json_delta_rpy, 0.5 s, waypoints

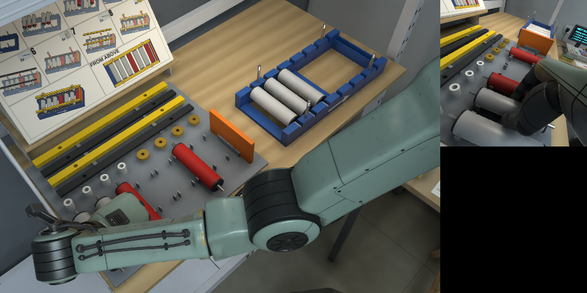R 247 547 41, 30 17 -94, 59 -81 4, 16, tips 20 32 148, 20 81 149, 8 52 83, -13 48 73. Base. Camera -195 378 855, 60 -7 -80, -12 -99 -1

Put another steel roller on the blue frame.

{"arm": {"position": {"x": 34.9, "y": -49.5, "z": 59.7}, "rotation": {"roll": 0.1, "pitch": 0.0, "yaw": -0.1}, "grip": 0.00, "thumb": {"thumb_x": 1.6, "thumb_y": 19.3, "thumb_z": -5.0}, "index": {"index_x": 3.0, "index_y": -17.2, "index_z": -4.0}, "middle": {"middle_x": 0.0, "middle_y": 0.5, "middle_z": -5.4}, "ring": {"ring_x": 0.0, "ring_y": 1.9, "ring_z": -5.5}}}
